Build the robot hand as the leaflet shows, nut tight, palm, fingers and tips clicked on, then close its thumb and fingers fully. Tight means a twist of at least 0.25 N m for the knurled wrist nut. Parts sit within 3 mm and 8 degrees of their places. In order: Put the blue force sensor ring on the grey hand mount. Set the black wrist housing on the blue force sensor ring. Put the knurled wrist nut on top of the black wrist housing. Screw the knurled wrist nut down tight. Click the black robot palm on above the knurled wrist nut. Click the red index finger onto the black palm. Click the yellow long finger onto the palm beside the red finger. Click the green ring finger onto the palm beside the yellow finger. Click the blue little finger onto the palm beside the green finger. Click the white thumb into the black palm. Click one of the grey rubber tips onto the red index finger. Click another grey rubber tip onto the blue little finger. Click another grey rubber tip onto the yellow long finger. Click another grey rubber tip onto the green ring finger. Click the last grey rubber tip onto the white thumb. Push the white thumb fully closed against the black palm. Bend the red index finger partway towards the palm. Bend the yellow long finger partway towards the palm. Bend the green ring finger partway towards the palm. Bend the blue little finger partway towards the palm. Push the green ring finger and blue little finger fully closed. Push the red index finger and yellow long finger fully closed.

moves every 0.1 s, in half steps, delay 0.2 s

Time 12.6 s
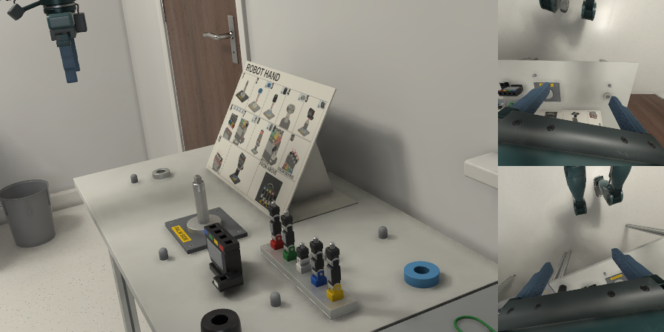C521 R376562463499600500478500597110e368520389 L405564555500600500478500598110e341521592

hold
B503498503
B511494509
B521488518
B531483527
B540478534
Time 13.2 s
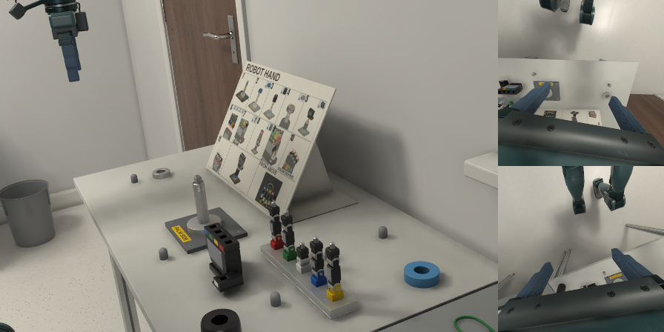C521 R379562463499600500476500597110e371520390 L407563557500600500476500597110e341521592

B548474540
B554471545
B556470548
B557470549
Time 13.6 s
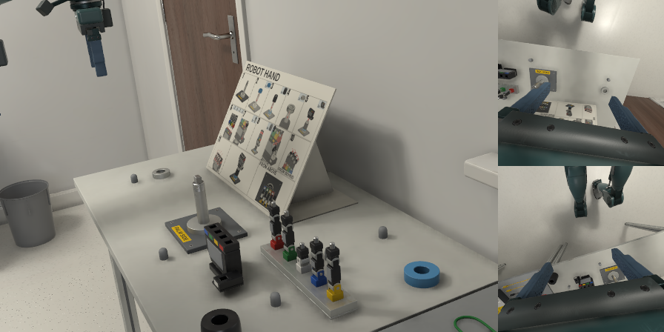C521 R401562468499600500465500594110e398520393 L419564563500600500466500594110e349521592

B556471547
B552473544
B546475540
B539479534
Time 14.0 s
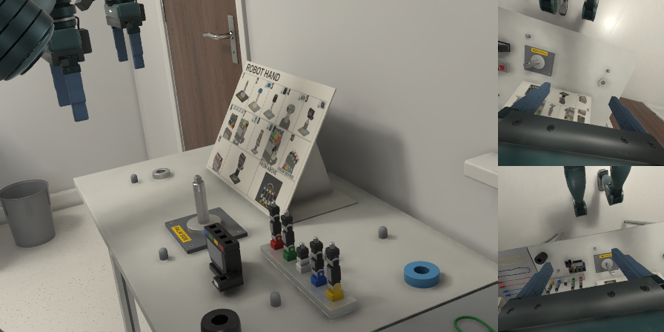C521 R431562477499600499452500588110e438520403 L434564575500600500453500588110e360521592

B530484526
B520489517
B509494509
hold
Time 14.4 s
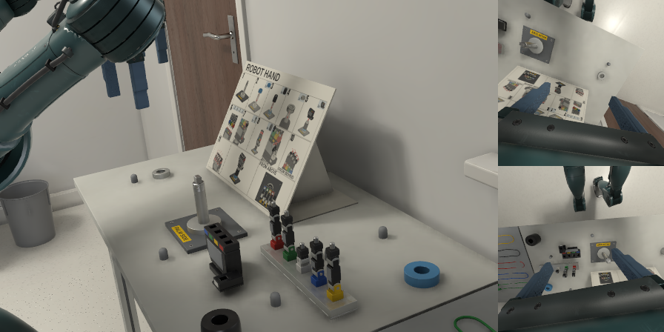C521 R448562486499600499444500583110e465520414 L443564584499600500445500583110e368521594

hold
hold
hold
hold
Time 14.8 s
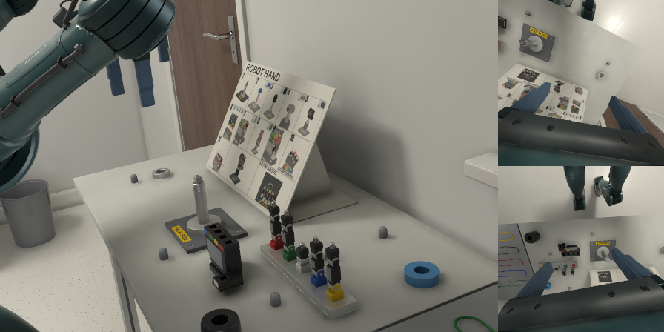C521 R449562487499600499443500582110e469520416 L443564584500600500444500583110e369521594

hold
R516510497500512502473
R533524493499528506500
R552538487498542511500
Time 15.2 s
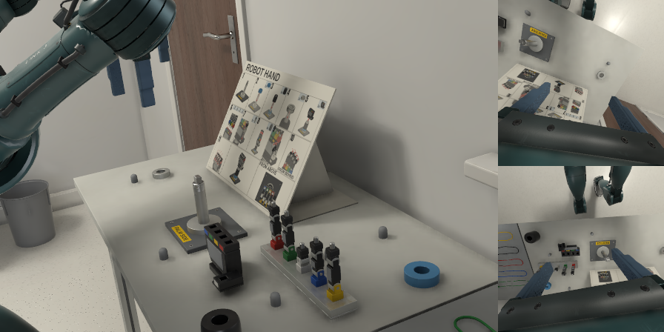C521 R449562487499600499444500583109e469520416 L443564584500600500444500583110e369521594

R566544484500554510500
R576552484501562512500e503536467
R582556483499568515500
R586558482499570515500
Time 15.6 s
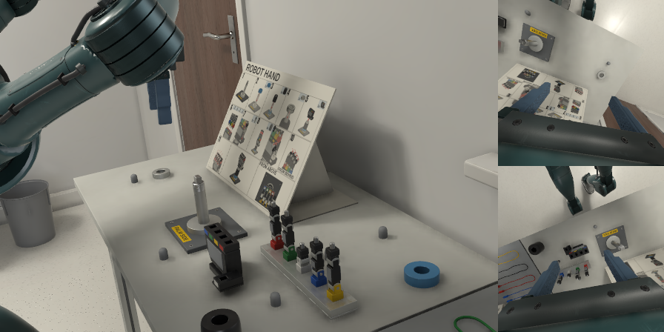C521 R462571484492600501476497597083e470527411 L443564584500600500444500583110e369521594

R588560483501570512500
R587558484502570512500
R587558486506568511500
R589558485508568509500e499526484
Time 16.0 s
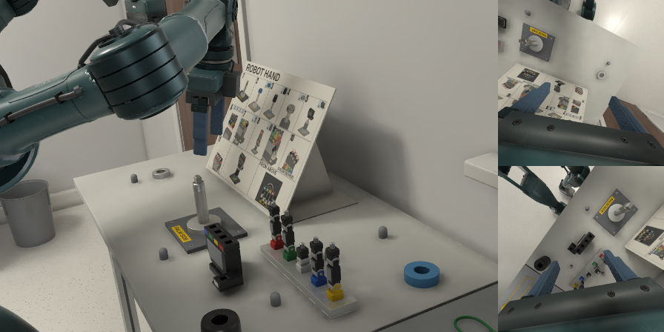C521 R480584481482598507529498596083e471535405 L443564584500600500444500583110e369521594

R589558485508570509500e497522484
R591556487510570508500e500524490
R591556487512570508500e500522492
R593556486513570505500
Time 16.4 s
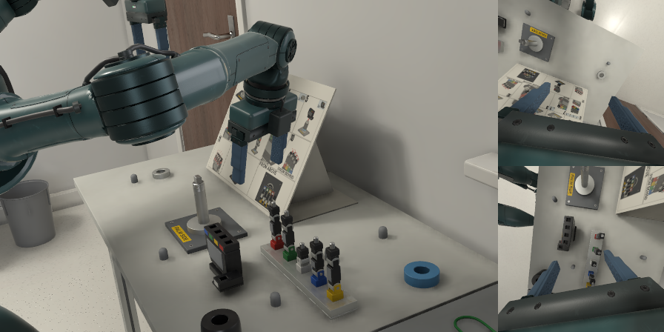C521 R500596478482596522573498568083e471542401 L443564584500600500444500583110e369521594

R594556488515570503500
R593556486515570501500
R595556486514570499500
R597554486516568497500
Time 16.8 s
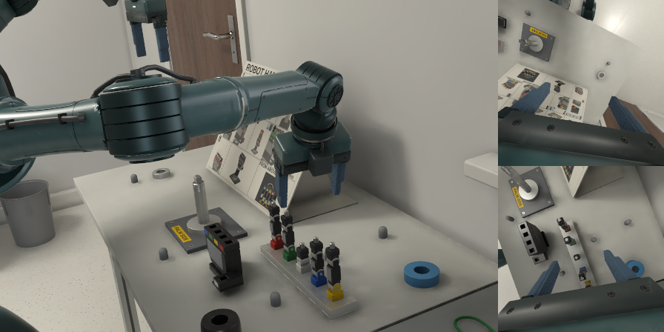C521 R520609475493592538598498521083e472547401 L443564584500600500444500583110e369521594

R597554486515570495500
R597554486515570495500
R597554486515568493500e518514535
R589548485513564493500
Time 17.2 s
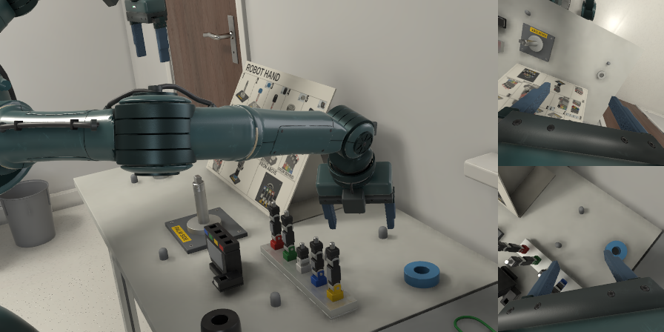C521 R541621471516588544595498469083e473552403 L443564584500600500444500583110e369521594

R579540487511556494500
R561532491509542494500
R542522497507530494500
R520510500503516497500
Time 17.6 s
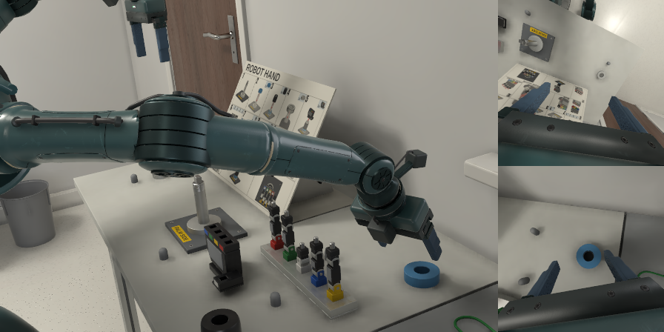C521 R559632467538584539572500430083e477556411 L443564584500600500444500583110e369521594

hold
hold
hold
hold
hold
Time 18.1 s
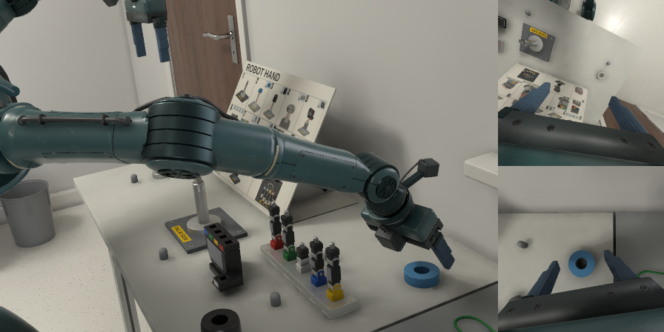C521 R563634466544582537564500423083e479558414 L443564584500600500444500583110e369521594

R501520504500500500490
R502538508
R502546508
R501538506
R500524502
